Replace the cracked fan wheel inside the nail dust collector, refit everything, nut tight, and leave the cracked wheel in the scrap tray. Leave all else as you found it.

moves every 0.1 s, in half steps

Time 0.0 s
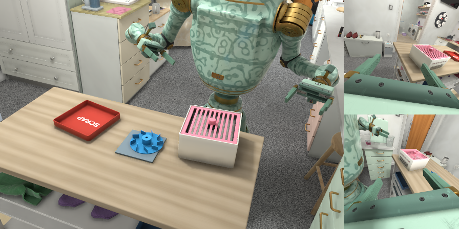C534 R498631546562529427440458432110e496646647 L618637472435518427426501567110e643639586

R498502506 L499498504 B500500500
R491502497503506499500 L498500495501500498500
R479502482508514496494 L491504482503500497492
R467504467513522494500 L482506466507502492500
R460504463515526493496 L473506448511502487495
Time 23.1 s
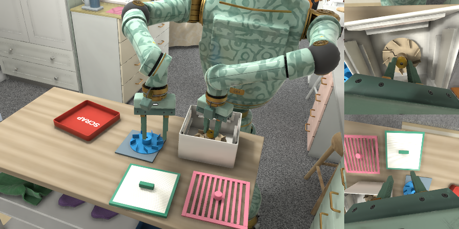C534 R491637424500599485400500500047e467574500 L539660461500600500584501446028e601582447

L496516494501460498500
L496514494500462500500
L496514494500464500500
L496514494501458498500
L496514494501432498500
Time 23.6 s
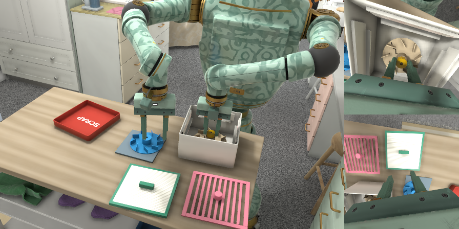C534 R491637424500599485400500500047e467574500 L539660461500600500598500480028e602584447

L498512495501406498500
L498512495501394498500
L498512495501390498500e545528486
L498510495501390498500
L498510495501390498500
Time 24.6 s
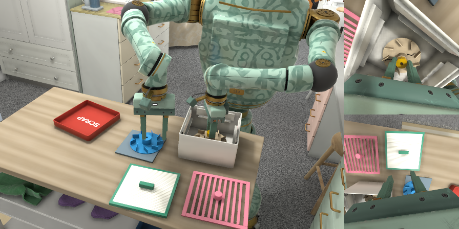C534 R491637424500599485400500500047e467574500 L539660461500600500481500598028e605596448

L499508496503390499500e544536494
L499508496503390499500e542534495
L499508496502390501500
L499508496502390501500e541522493
L499508496502390501500e541516493
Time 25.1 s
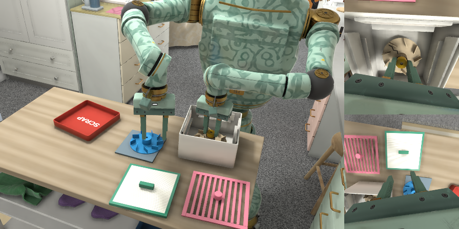C534 R491637424500599485400500500047e467574500 L539660461500600499406500535028e606603449

L499506496502390501500e541512491
L498506495502390501500e540506488
L497506497502390501500e541502487
L497504497502390501500e540504488
L498504495501390503500e542506489
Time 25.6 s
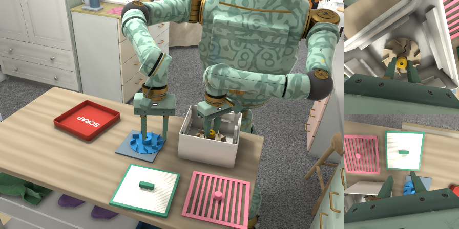C534 R491637424500599485400500500047e467574500 L539660461501600500421501439028e605604450

L498502495501392503500e543502487
L498502495499392502500
L498502495500398500500
L497502497500436500500
L495502496500476500500
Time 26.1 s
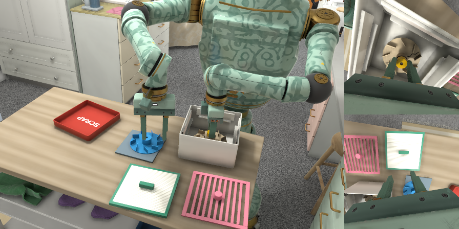C534 R491637424500599485400500500047e467574500 L539660461500600500497500400028e606607451

hold
hold
L496502499
hold
hold
hold
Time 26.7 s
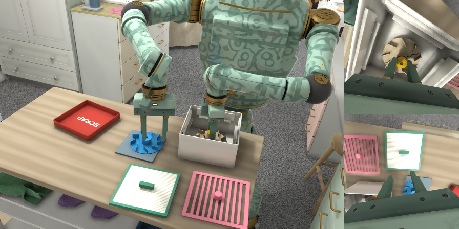C534 R491637424500599485400500500047e467574500 L539660461500600501499501400028e606607451

L496502499500500500511
hold
L494504498500504500500
L495504496498538499500
L496504494498582499500
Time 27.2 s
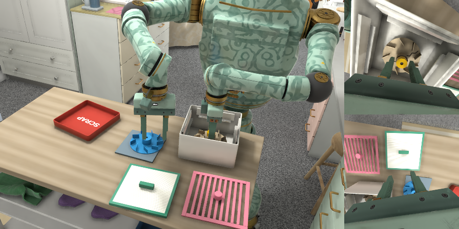C534 R491637424500599485400500500047e467574500 L539660461500600500479500402039e606606450

L496504494500604500500
L495504496502608501500
L494502498500610500500
L494502498500610500500
L494504498501610498500
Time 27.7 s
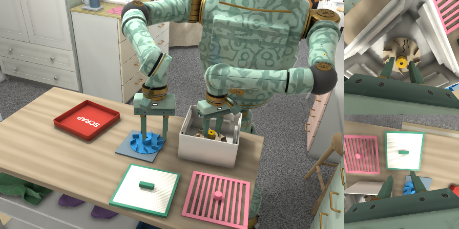C534 R491637424500599485400500500047e467574500 L539660461500600500405500468039e605598448

L496504499501610498500
L496504499500610500500
L495504496500610500500
L495502496500608500500
L494502498500608500500
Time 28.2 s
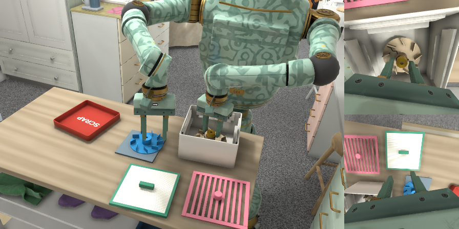C534 R491637424500599485400500500047e467574500 L539659461500600500424500565039e604590447

L494504498500610500500
L495504496500610500500
L497504497500610500500
L497504497500610500500
L495504496500610500500
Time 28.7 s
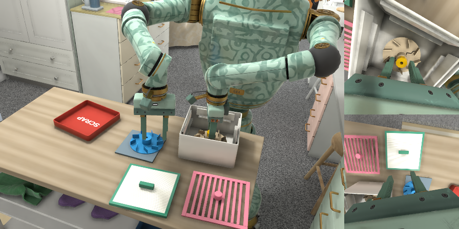C534 R491637424500599485400500500047e467574500 L539660461500600500518500598039e602583447

L495504496501610498500
L495502496500610500500
L495504496500610500500
L495504496500610500500e529482489
L495504496500608500500
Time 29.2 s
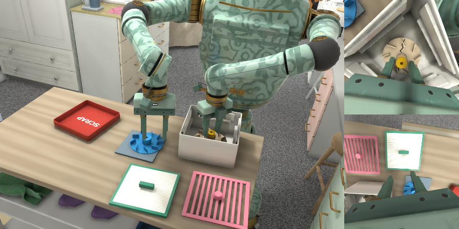C534 R491637424500599485400500500047e467574500 L539660461500600500594500535039e600578448

L495504496498608499500
L497504497498610499500
L497504497501610498500
L495502496501610498500
L495504496500610500500
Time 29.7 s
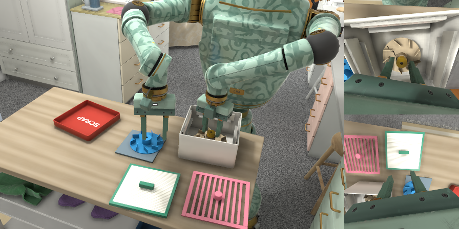C534 R491637424500599485400500500047e467574500 L539659461500600500578500437039e599574449

L495504496500608500500
L497504497500572500500
L495504496498528499500
L495504496
hold
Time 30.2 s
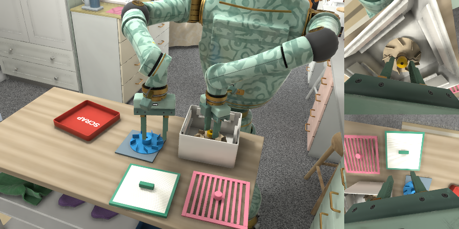C534 R491637424500599485400500500047e467574500 L539660461500600500545500410039e598573449

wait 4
L498506495
hold
L495504496
hold
L495504496500500500484
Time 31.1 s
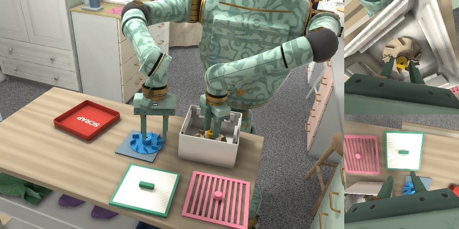C534 R491637424500599485400500500047e467574500 L539660461500600500545500411039e598573449

hold
hold
hold
L497504497501484498494
L497506497503442499500
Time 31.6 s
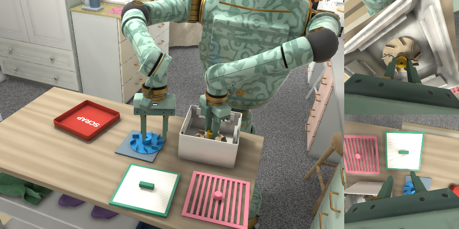C534 R491637424500599485400500500047e467574500 L539660461500600500554500416028e598573449

L497506497502404501500
L497506497503392499500
L497508497503390499500
L497508497502388501500
L497508497502388501500e545516480
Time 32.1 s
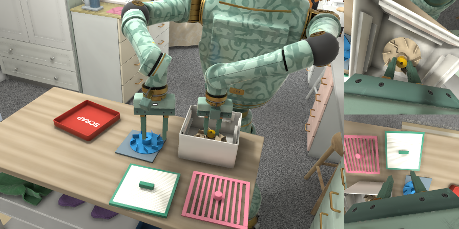C534 R491637424500599485400500500047e467574500 L539660461500600499600500501028e599575449

L497510497502390501500
L497510497502390501500
L497510497502390501500
L497510497502390501500
L497510497502388501500
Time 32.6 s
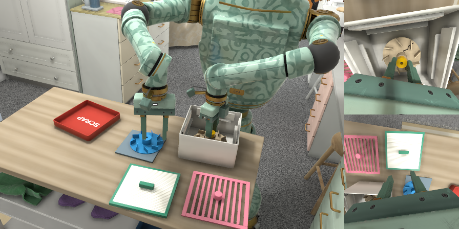C534 R491637424500599485400500500047e467574500 L539660461501600500550500587028e601580448

L497510497500388500500
L497510497500390500500
L497510497500390500500
L497510497500390500500
L497510497500390500500
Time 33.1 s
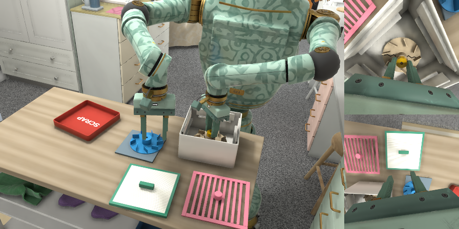C534 R491637424500599485400500500047e467574500 L539660461500600500451500587028e603586447

L497510497500388500500e549532487
L497510497500388500500
L498510495500390500500
L498510495500390500500
L498510495500388500500
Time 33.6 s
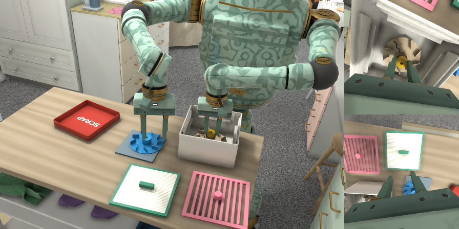C534 R491637424500599485400500500047e467574500 L539659461500600500400500502028e605593447

L498508495500388500500
L498508495500390500500
L498508495502390501500
L498506495502390501500
L498506495500388500500
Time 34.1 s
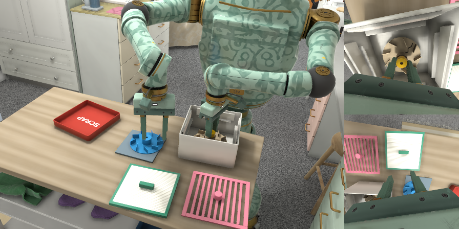C534 R491637424500599485400500500047e467574500 L539659461500600500447500415028e606601449

L498506495500388500500
L498504495500406500500
L498504495500450500500
L498504495500484500500
hold
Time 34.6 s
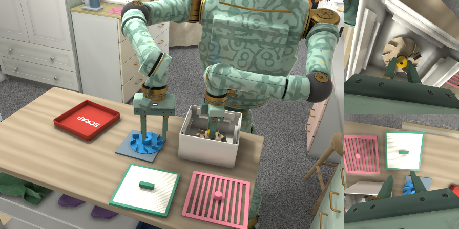C534 R491637424500599485400500500047e467574500 L539659461500600500499500400028e606606450

hold
L496502499
hold
hold
hold
L496502499500500500500
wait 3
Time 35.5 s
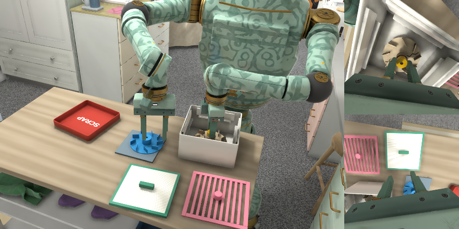C534 R491637424500599485400500500047e467574500 L539659461500600500499500400028e606606450

L496502499500502500511
hold
L496504499500506500500
L495506496500542500500
L496506494500586500500
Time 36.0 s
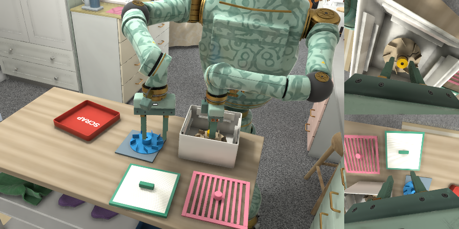C534 R491637424500599485400500500047e467574500 L539659461500600500486500401039e606605450

L496504494501606498500
L495504496501610498500
L495504496500610500500
L494504498500610500500
L494502498500610500500
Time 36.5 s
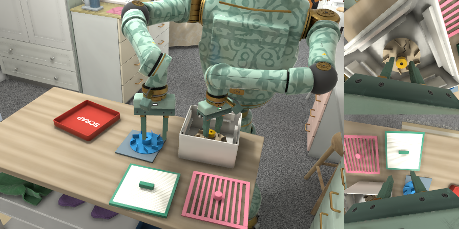C534 R491637424500599485400500500047e467574500 L539660461500600500408500461039e605596448

L494502498500610500500
L497504497500610500500
L497504497501610498500
L495504496501610498500
L495504496500610500500
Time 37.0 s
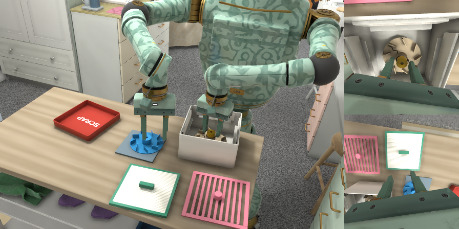C534 R491637424500599485400500500047e467574500 L539660461500600500420500559039e603589447

L494504498500610500500
L496502499500610500500
L495502496500610500500
L495504496500610500500
L495504496500610500500
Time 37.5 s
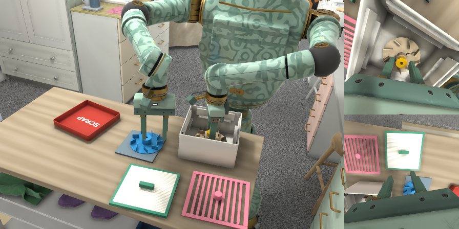C534 R491637424500599485400500500047e467574500 L539659461500600500511500599039e602582447

L495504496500610500500
L495504496500610500500
L495504496500610500500
L497504497500610500500
L497504497500610500500
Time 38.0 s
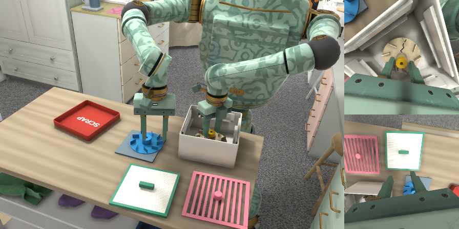C534 R491637424500599485400500500047e467574500 L539660461499600500591500541039e600577448

L495504496498610499500
L495504496498610499500
L495502496499610497500
L495504496501610498500
L495504496500610500500
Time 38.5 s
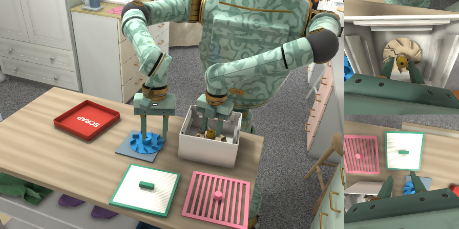C534 R491637424500599485400500500047e467574500 L539660461500600500582500442039e598573449

L495504496500604500500
L497504497500568500500
L497504497500526500500
hold
hold
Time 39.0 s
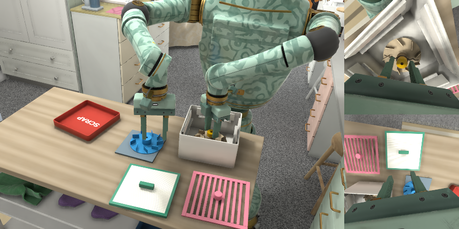C534 R491637424500599485400500500047e467574500 L539659461499600500543501410039e598572449

L496504494499500497484
hold
hold
hold
L495504496500478500494
L495504496500436500500e540502482
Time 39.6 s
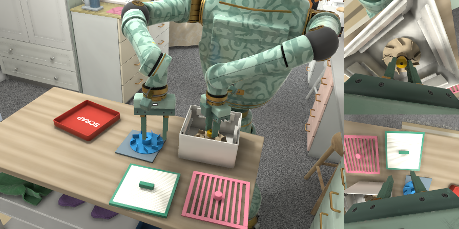C534 R491637424500599485400500500047e467574500 L539659461500600500548500412028e598572449

L495506496500402500500
L495506496500390500500
L495508496503390499500
L495508496502390501500
L495508496500390500500
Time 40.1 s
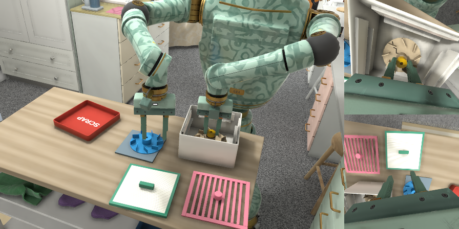C534 R491637424500599485400500500047e467574500 L539659461500600500600500491028e599576448

L495508496502390501500
L495508496502390501500
L495508496500390500500
L497508497502388501500
L497508497502388501500
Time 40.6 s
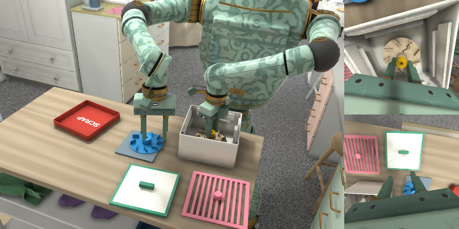C534 R491637424500599485400500500047e467574500 L539659461500600500558500582028e601580448

L497508497500390500500
L497508497500390500500
L497508497502390501500e546526484
L497508497502390501500
L497508497502390501500
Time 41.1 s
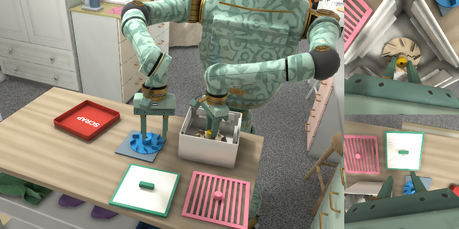C534 R491637424500599485400500500047e467574500 L539659461500600500459500591028e603585447

L497508497502390501500
L497508497502390501500
L497508497502390501500
L497508497502390501500
L497508497502390501500
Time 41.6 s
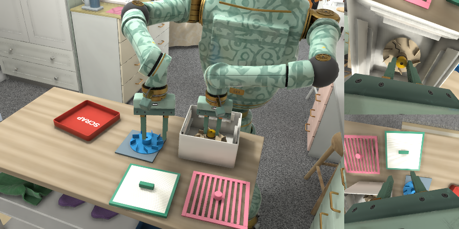C534 R491637424500599485400500500047e467574500 L539659461500600499401501511028e604592447

L497508497502390501500
L497508497502390501500
L497506497501388503500
L497506497499388502500
L497506497499390502500
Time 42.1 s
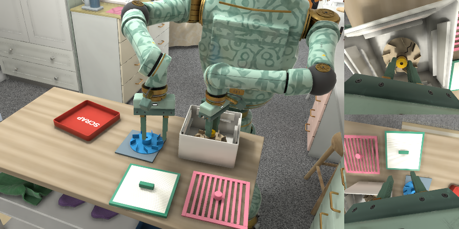C534 R491637424500599485400500500047e467574500 L539659461501600500441501419028e605599448

L497504497499390502500e543542498
L497504497499410502500
L495504496500454500500
hold
hold
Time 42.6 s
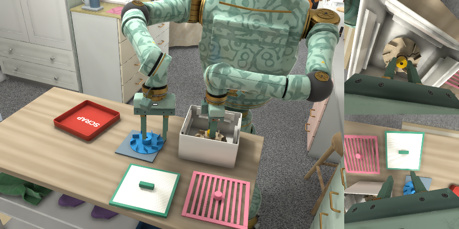C534 R491637424500599485400500500047e467574500 L539659461500600500498500400028e606605450

L495504496500500500500
L497504497500500500511
hold
hold
L495504496
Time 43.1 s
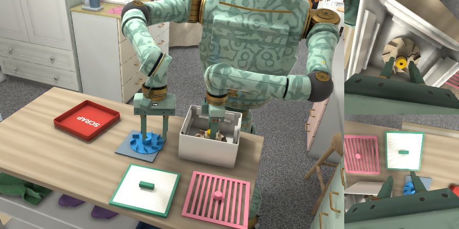C534 R491637424500599485400500500047e467574500 L540659461500600500498500400039e606605450

L495504496500520500500
L494504498500564500500
L494504498500598500500
L494502498500610500500
L494504498500610500500
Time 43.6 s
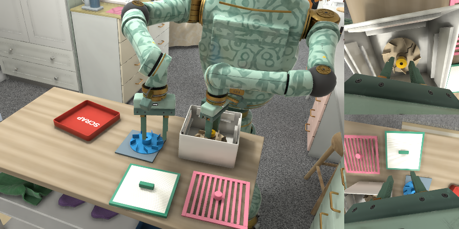C534 R491637424500599485400500500047e467574500 L539659461500600500432500427039e606600448

L494504498500610500500
L494504498500610500500
L497502497500610500500
L497504497500610500500
L495504496501610498500
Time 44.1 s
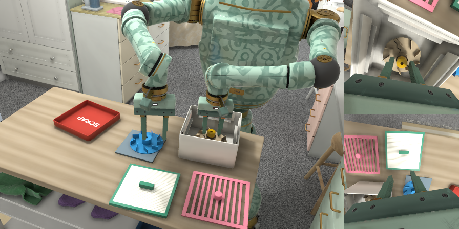C534 R491637424500599485400500500047e467574500 L539659461500600500402500522039e605592447

L494504498501610498500
L494502498500610500500
L495502496500610500500
L495504496500610500500
L495504496500610500500
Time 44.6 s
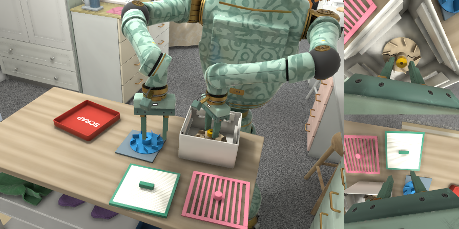C534 R491637424500599485400500500047e467574500 L539659461500600500470500595039e602585447

L495504496500610500500
L495504496500610500500
L497504497500610500500
L496504499500610500500
L494504498500610500500
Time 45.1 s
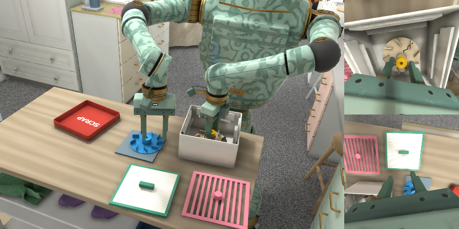C534 R491637424500599485400500500047e467574500 L539659461500600500567500574039e601579448

L495504496500610500500
L496504494500610500500
L495502496500610500500
L495504496498610499500
L495504496498610499500
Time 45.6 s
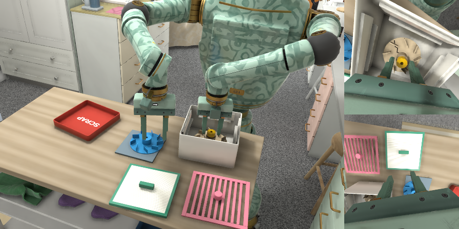C534 R491637424500599485400500500047e467574500 L539659461499600500598500480039e599575449

L497504497501610498500
L495504496501610498500
L495504496498610499500
L495504496500590500500
L497502497500546500500
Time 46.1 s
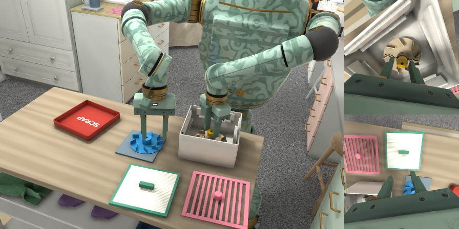C534 R491637424500599485400500500047e467574500 L539659461500600501544501410039e598572449

hold
hold
L495504496501500498500
hold
hold
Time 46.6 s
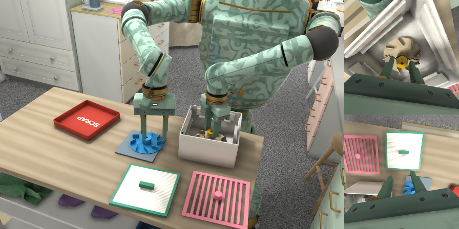C534 R491637424500599485400500500047e467574500 L539659461500600500542500409039e598572450

L496504494500500500484
hold
hold
hold
L494506498500478500500
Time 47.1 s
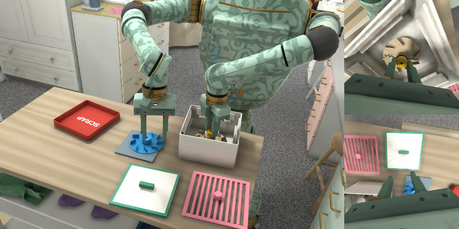C534 R491637424500599485400500500047e467574500 L539659461500600500544500410029e598572449

L494506498500436500493
L495506496501402498504
L495508496501390498500e543510481
L495508496500388500500
L497510497500388500500
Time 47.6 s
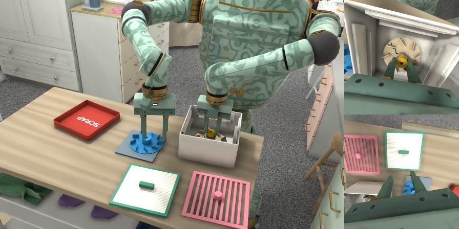C534 R491637424500599485400500500047e467574500 L539659461500600500598500481029e599575449

L497510497503390499500
L497510497503390499500
L495510496501388498500
L497510497501388498500
L497510497500388500500
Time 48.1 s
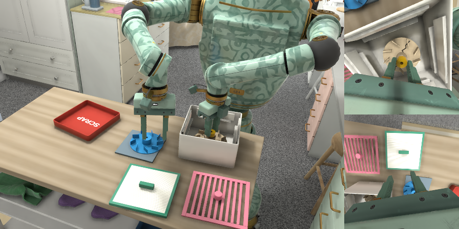C534 R491637424500599485400500500047e467574500 L539659461500600500567500575029e600578448

L497510497500388500500
L497510497502388501500
L497510497502388501500
L497510497503388499500
L497510497501390498500
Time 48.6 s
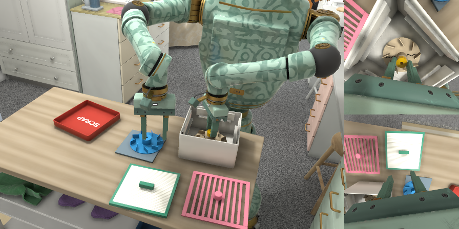C534 R491637424500599485400500500047e467574500 L539659461500600500469500595029e602583447

L497508497501388498500e543526487
L497508497500388500500
L495508496500388500500
L495508496500388500500
L497508497500388500500
